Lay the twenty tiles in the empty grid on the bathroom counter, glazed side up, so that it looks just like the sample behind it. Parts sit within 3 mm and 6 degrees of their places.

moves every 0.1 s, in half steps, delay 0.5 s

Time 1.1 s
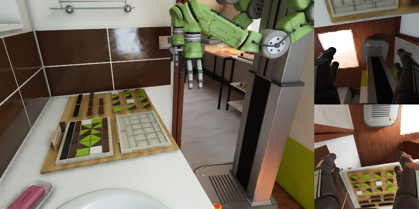C524 R528563529500600500511500401126t518426647i518574647m482574647r482426647e599527539 L534563443500600500489500599126t518574647i518426647m482426647r482574647e606528440

R502500501 L502500501
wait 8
R498498499500498500500 L504500500
R487502495500486500500t500506500i500494500m500494500r500506500 L527512498
R473504487500470500500t500512500i500489500m500489500r500511500 L552528495
R457508483499454502500t500511500i500489500m500489500r500511500 L582544494
R448510479499444502500t500509499i500489499m500489499r500511499 L602554493
R442512479499438502500t500506500i500489500m500489500r500511500 L613560491
R440512478499436502500t500505500i500489500m500489500r500511500 L613562491
R438512477499436502500t500506500i500488500m500488500r500512500 L613564491
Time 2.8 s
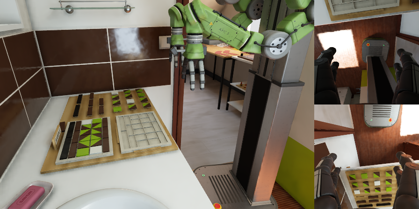C524 R525563528500600500522500402119t518432647i518568647m482568647r482432647e596527539 L539565443500600500488500599126t518574647i518426647m482426647r482574647e611530440

R440512478499436502500t500507500i500489498m500489498r500511498 L613564493
R440512478501436503500t500508500i500489494m500489494r500511494 L613562493
R440512478501436503500t500508500i500488488m500488488r500512488 L610560494
R439512475499436502500t500508498i500488486m500488486r500512486 L588548494
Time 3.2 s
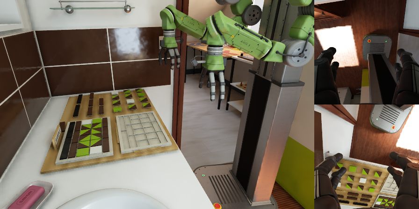C524 R515565524500600500556500417098t518442647i518556647m482556647r482444647e588527538 L558576441499600500489500599126t518574647i518426647m482426647r482574647e628536440

R440512478499438502500t500509494i500489489m500489489r500511489e443508486 L562534497e538472530
R451510483499450502500t500509491i500490495m500490495r500510495e455506488 L531518497e523482529
R466508488499466502500t500510488i500495499m500495499r500505499e473498493 L512506498e509490516
R483504493499482502500t500511490i500495500m500495500r500505500 Le500496506
